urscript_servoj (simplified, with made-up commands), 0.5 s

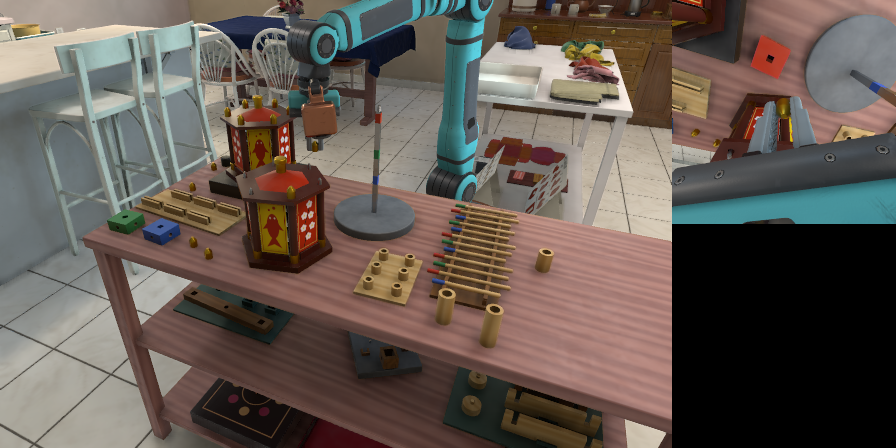R joints 25 1 100 0 79 -53, 604 -258 948, 0 0 -100, -46 89 0, 16. Camera 1522 172 1336, -79 -33 -51, -38 93 0
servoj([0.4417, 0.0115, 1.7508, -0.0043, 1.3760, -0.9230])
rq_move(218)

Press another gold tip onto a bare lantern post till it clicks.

servoj([0.3593, 0.1190, 1.5853, 0.0033, 1.4348, -0.5365])
rq_move(255)
